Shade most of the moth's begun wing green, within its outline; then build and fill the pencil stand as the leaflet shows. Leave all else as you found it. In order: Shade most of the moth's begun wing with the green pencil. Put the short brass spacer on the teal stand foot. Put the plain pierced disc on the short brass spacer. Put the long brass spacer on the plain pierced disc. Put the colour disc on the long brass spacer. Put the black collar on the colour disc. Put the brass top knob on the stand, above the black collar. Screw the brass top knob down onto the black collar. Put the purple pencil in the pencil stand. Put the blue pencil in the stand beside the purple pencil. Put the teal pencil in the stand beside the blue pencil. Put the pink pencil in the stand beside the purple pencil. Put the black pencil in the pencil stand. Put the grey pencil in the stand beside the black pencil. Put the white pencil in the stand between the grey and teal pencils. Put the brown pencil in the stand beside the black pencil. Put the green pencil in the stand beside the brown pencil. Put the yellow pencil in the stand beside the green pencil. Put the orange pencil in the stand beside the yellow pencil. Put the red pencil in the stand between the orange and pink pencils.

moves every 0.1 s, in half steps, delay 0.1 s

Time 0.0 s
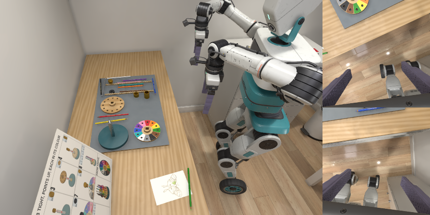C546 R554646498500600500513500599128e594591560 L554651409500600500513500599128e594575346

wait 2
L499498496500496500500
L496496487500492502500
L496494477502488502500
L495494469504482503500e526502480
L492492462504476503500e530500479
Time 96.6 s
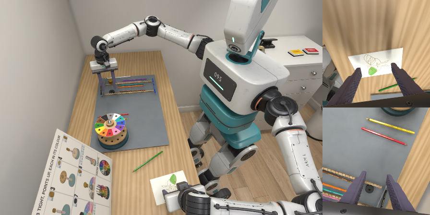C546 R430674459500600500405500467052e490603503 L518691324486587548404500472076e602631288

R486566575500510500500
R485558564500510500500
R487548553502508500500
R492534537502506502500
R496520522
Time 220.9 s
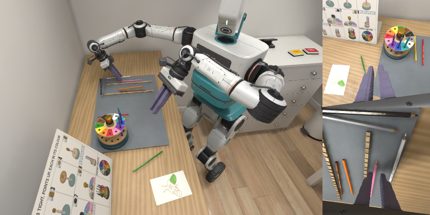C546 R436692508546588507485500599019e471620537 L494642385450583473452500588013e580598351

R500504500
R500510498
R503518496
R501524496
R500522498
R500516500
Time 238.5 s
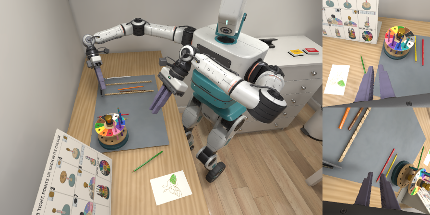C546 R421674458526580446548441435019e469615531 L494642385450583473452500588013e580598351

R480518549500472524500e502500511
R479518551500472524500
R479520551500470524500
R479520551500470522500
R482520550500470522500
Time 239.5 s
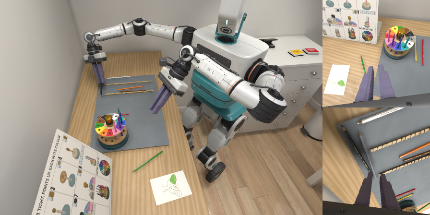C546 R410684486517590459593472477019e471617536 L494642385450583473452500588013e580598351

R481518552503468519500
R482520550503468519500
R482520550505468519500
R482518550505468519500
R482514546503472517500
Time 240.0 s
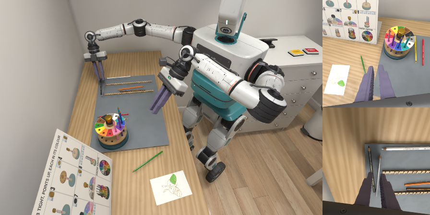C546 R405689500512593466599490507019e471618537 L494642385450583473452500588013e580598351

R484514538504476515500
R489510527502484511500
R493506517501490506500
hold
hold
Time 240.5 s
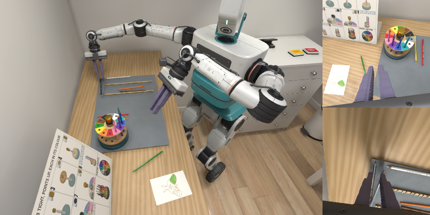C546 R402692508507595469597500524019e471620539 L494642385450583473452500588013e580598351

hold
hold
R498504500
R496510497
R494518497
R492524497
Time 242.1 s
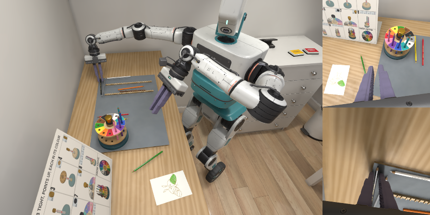C546 R401698507507595470597500524007e470622534 L494642385450583473452500588013e580598351

hold
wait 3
R500494500
R502484498
R504466488497496504500
R508452475495492505500
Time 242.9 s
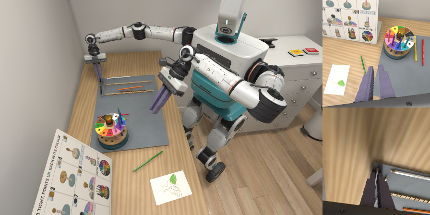C546 R401697507508595471597500524007e470622535 L494642385450583473452500588013e580598351

R517442458492484509500
R524438441489478514500e521472544
R528436430489474518500e520472540
R533438424487470518500e517486531
R533438422487470518500e513494522
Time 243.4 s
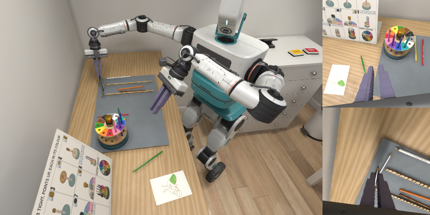C546 R406681494502594465591513539007e475615545 L494642385450583473452500588013e580598351

R531438422487470518500e510488514
R532438420487470518500e503488505
R533440422487470518500
R531446426487470520500
R526450429488470522500
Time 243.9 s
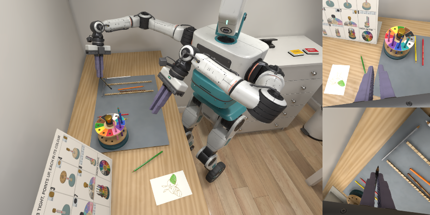C546 R415664473497589454572534560007e477612549 L494642385450583473452500588013e580598351

R523460435490472523500
R520468440490474525500
R519474444490474525500
R517476446490474525500
R517476444491474527500
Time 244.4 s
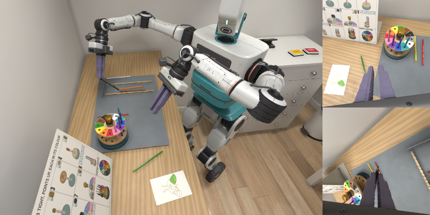C546 R421653455490582444544554572007e477611548 L494642385450583473452500588013e580598351

R517476444491474527500
R519474444491474527500
R519476446491474527500e497494493
R517476448491476527500e496488489
R516476450493478527500e494494487
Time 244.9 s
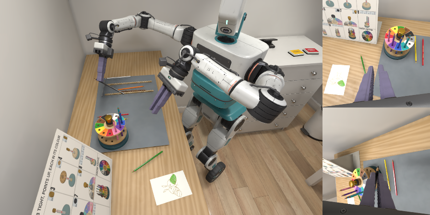C546 R426647440485574435510567574007e476611546 L494642385450583473452500588013e580598351

R514478454495478530500e495500491
R513478456495480532500
R513478456495480532500
R513478458495480532500
R513478458495480532500
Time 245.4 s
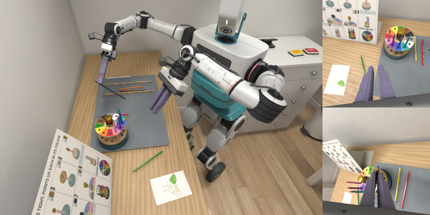C546 R430641427479566428475568569007e474610543 L494642385450583473452500588013e580598351

R515480458495480532500
R513480458495482532500
R513480460495482532500
R510482465496482534500
R507486471498484534500
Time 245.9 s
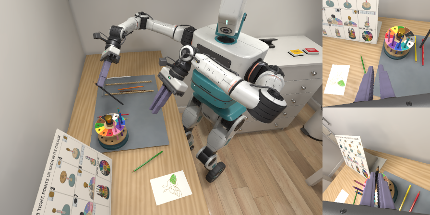C546 R433635416475556421447560560007e473610540 L494642385450583473452500588013e580598351

R506492477498486534500
R503498480498488534500
R501498482498488536500e500500500
R499498482498488536500
R501498482498488536500
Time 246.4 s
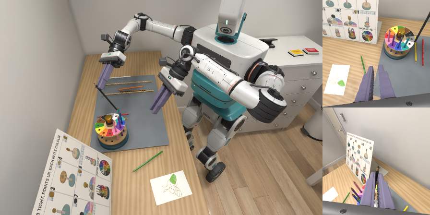C546 R435633409469545416420536549007e472610538 L494642385450583473452500588013e580598351

R501500484498488534500
R501500484498488534500
R503504484499490530500
R502506488500492524500
R501510492499494516500
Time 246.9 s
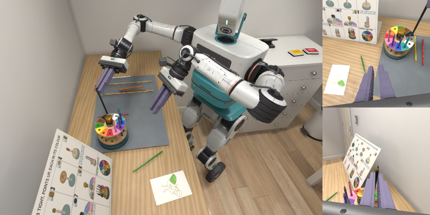C546 R435633404466533412408508539007e471613537 L494642385450583473452500588013e580598351

R501510496501496508500
R500510498
R500504500500500502500
hold
hold
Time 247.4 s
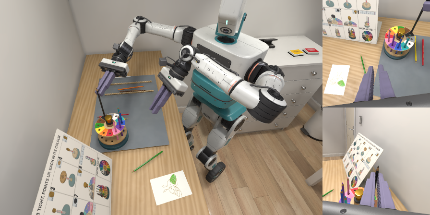C546 R435635403466530411407500536007e471615537 L494642385450583473452500588013e580598351

R500502500
hold
hold
R500502500
R498504500
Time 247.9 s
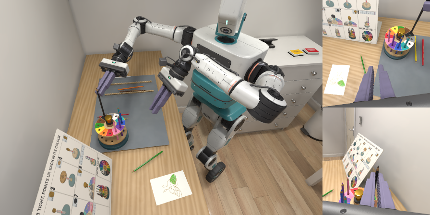C546 R435635403466530411407500536007e471615537 L494642385450583473452500588013e580598351

R498506500500500498500
R498510498502500498500
R500512498
R500512500
R500510500
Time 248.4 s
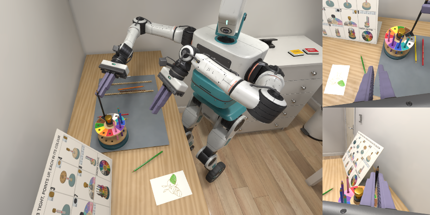C546 R435638403466531411407500536007e471615537 L494642385450583473452500588013e580598351

R500506500
hold
hold
R500508500
R500518500
R500534500
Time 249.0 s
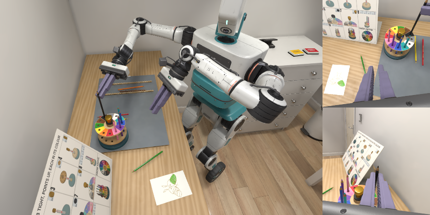C546 R435640403466531411407500536007e471616537 L494642385450583473452500588013e580598351

R502544502
R500546502
R500544500
R502534498
R500524500
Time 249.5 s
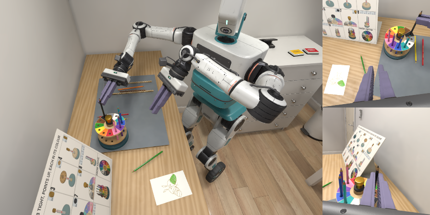C546 R435649403466531411407500536007e471623536 L494642385450583473452500588013e580598351

R500514500
R500508500
R500504500500500502500
hold
hold
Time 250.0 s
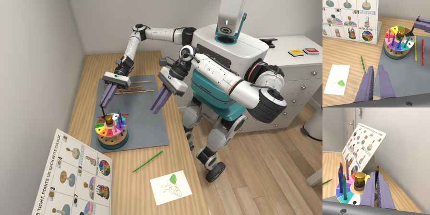C546 R435654403466531411407500536007e471625536 L494642385450583473452500588013e580598351

hold
R500504500
R500510500
R500518500
R500524500
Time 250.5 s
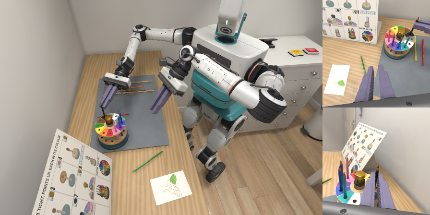C546 R435656403466530411407500536007e471626536 L494642385450583473452500588013e580598351

R500522500
R500514500
Re502512500
R500502500500500500510
R500502500500500500506
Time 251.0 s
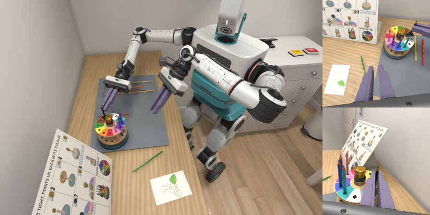C546 R435660403466530411407500536007e471630536 L494642385450583473452500588013e580598351

hold
hold
hold
R500498500
hold
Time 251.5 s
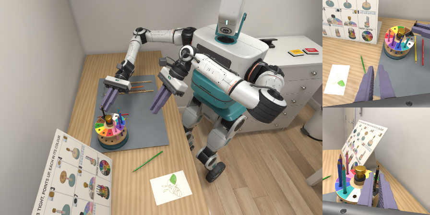C546 R435660403466530411407500536013e471631536 L494642385450583473452500588013e580598351

hold
hold
R501498506
R504494513
R508482524
R511470532500500498500
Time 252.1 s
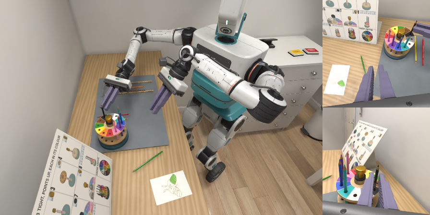C546 R436659405466530411407500536013e472630538 L494642385450583473452500588013e580598351

R512464538499502494500
R507464542498502488506
R499478542497504479500
R493494541494508473500
R489510541493508466500
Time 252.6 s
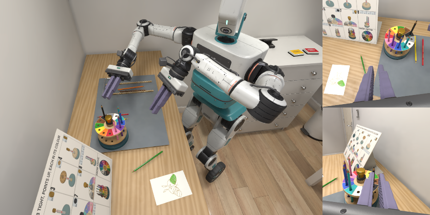C546 R437651416467533412409512539013e476623548 L494642385450583473452500588013e580598351

R487518540494508464500
R485518540494510464500
R485520540496510463500
R485518540494508463500
R487520540494508463500
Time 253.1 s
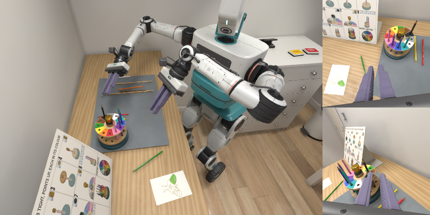C546 R434655426470538412420540545019e480620555 L494642385450583473452500588013e581598351

R487520540494510464500
R487520540496510465500
R488520538496510463500
R485518540498512463500
R487520540498514463500
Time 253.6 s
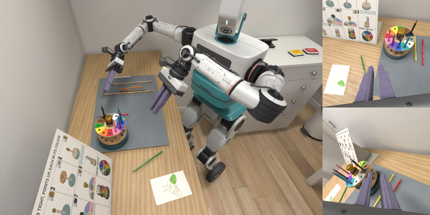C546 R430661438477543413446569548019e484621560 L494642385450583473452500588013e581598351

R487518540498514465500
R485520542498514465500
R487520540498512463500
R487520540498512463500
R487520540498514465500
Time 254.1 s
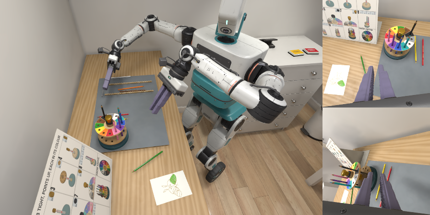C546 R426666449482548414479583552019e487621563 L494642385450583473452500588013e581598351

R487520540500514465500
R485520542500514465500
R485518542500514465500
R487520540502516466500
R487520540502516466500
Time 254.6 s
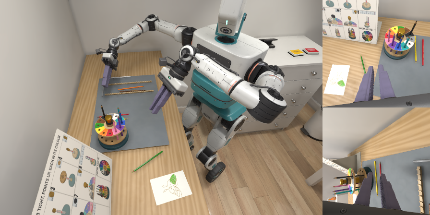C546 R423671461487553416514585551019e488621564 L494642385450583473452500588013e580598351

R485520542502516466500
R485518542504516466500
R487518540504518466500
R487520540502518466500
R487520540502516466500
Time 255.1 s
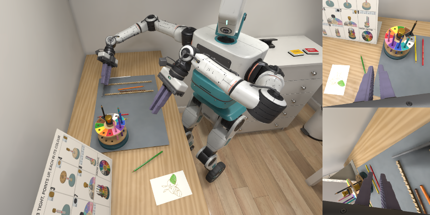C546 R419676472492558419549573547019e488621564 L494642385450583473452500588013e580598351

R487520540503516468500
R487520540503518468500
R487518542503518468500
R487518540506520466500
R487520540508520467500
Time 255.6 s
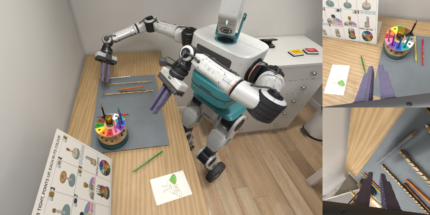C546 R415681484498562421576552538019e486622562 L494642385450583473452500588013e580598351

R487520542507520469500
R487518542505520468500
R487518540505520468500
R487520540507520469500
R489520541507520471500e478502474
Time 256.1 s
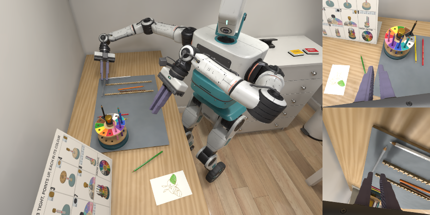C546 R412687495503566425594523524019e482624557 L494642385450583473452500588013e580598351

R490516537505518472500
R491512531504514476500
R494512521505510483500
R496506513504506490500
hold
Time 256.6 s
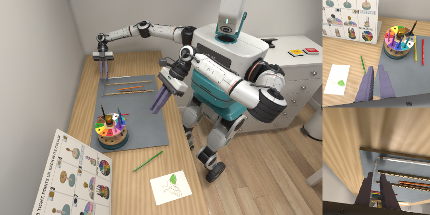C546 R410690503508568427599501511019e477626550 L494642385451583473452500588013e580597351

hold
R500502500500500500500
R500500500
R498500498
R496504497
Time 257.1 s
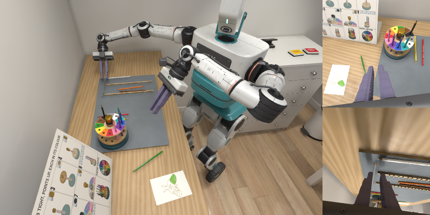C546 R410691504508568427599500511019e477626549 L494642385450583473452500588013e580597351

R494510497
R493518495
R493524495
R494524497
R496518499
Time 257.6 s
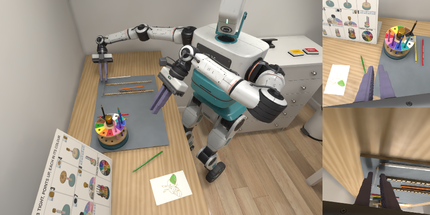C546 R408695503508568427599500511019e475629544 L494642385450583473452500588013e580597351

R498510500
hold
hold
R500504500500498498481
hold
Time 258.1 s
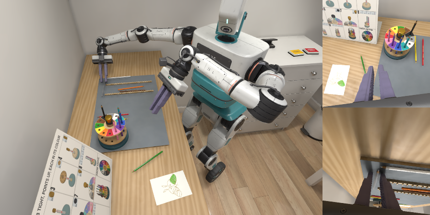C546 R408696503508568427599500511019e474631542 L494642385450583473452500588013e580597351

R500504500502500500500
hold
hold
hold
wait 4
R500496500
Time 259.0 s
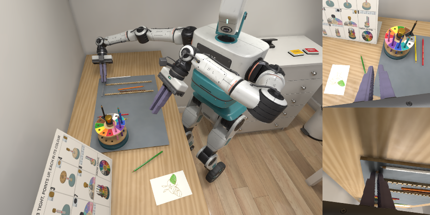C546 R408696503509568427599500511007e474631541 L494642385450583473452500588013e580597351

R500486500
R501466492501498504500
R505452483500494510500
R509444469501490518500
R513440456502488525500
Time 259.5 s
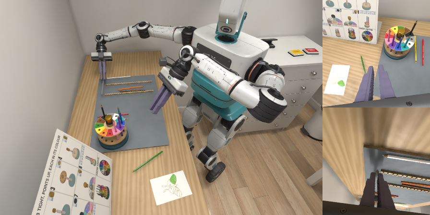C546 R408689500507569428599505515007e476626547 L494642385450583473452500588013e580597351

R517440448505484529500
R518440442505482531500
R518440440505482533500
R518442440505482533500
R518444442505482533500
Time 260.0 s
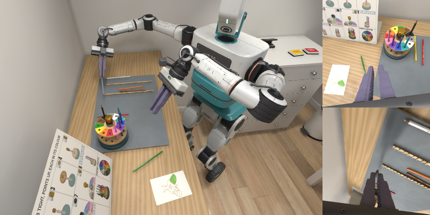C546 R413672485496574432590532530007e484619559 L494642385451583473452500588013e580597351

R518448442505480531500
R518452442507480530500
R518458442509480530500
R519464444511482530500
R519464446511482530500
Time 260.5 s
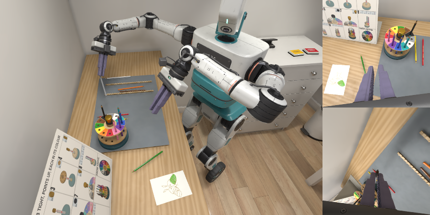C546 R418659469486576437570553548007e485617560 L494642385451583473452500588013e580597351

R519466446511480530500
R517466444511480530500
R517466444512480528500e482480473
R519466446514480529500e480482472
R521466447514480529500e479486468
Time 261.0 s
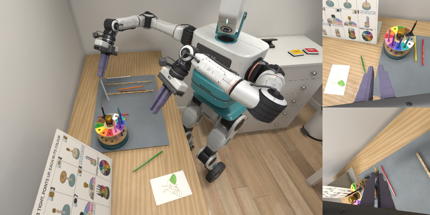C546 R423650454475577442542563565007e481614555 L494642385451583473452500588013e580597351

R521472449516480527500e478480462
R519472448518480527500e478476460
R519470448518482527500e477482456
R521470449518482527500e479478454
R521472449518480527500
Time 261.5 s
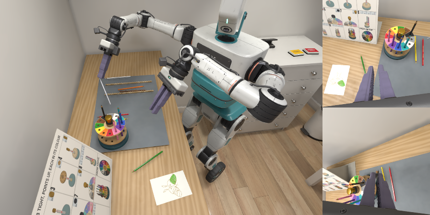C546 R428641440464578449512558580007e475609545 L494642385450583473452500588013e580597351

R521472449518480527500
R521476449518480525500
R520480451520480524500
R520484451522482524500
R522490451522482524500
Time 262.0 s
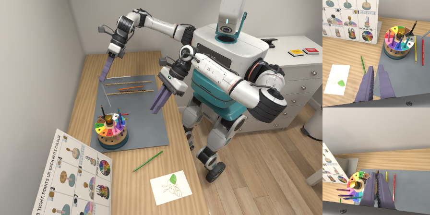C546 R433635427456577455486544589007e470602530 L494642385450583473452500588013e580597351

R522494453523482522500
R522496453523480522500
R522496453523480522500
R522498455523482522500
R521498457521484520500
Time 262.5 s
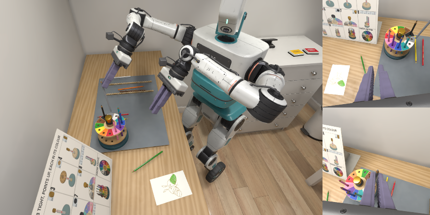C546 R440633413445575464461515591007e469596513 L494642385451583473452500588013e580597351

R516502466516488515500
R510508477511490510500
R506512489505494507500
R503510496502498502500
hold
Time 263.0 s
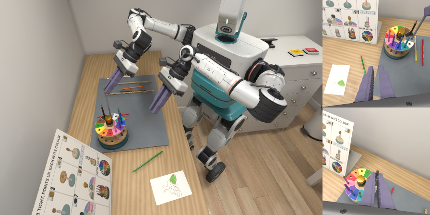C546 R443635406440573467452500587007e470593502 L494642385450583473452500588013e580597351

R500502500
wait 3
R500500502
R500502502500500502500
R500504502
R500504502
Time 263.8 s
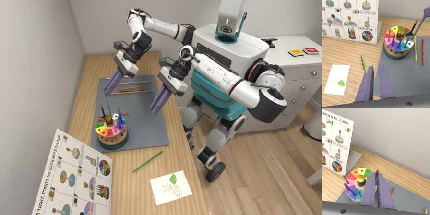C546 R443636406440573467451500587007e470593503 L494642385450583473452500588013e580597351

R500504502498500500500
R500508502e501496504
R500512500
R502508498
R500508500
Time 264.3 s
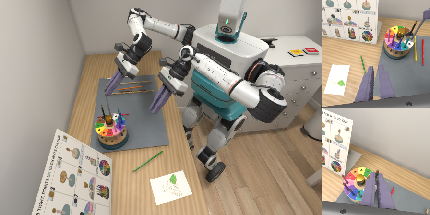C546 R443637407440572466452501587007e470593504 L494642385450583473452500588013e580597351

hold
hold
hold
R502508500
R502518500
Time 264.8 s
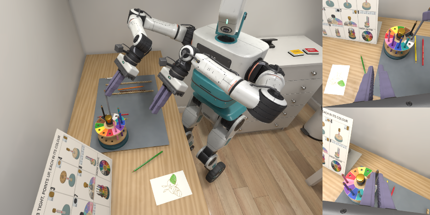C546 R443639407440572466452501587007e470594504 L494642385450583473452500588013e580597351

R500532500
R500544500
R500548498
R500544498
R502536500
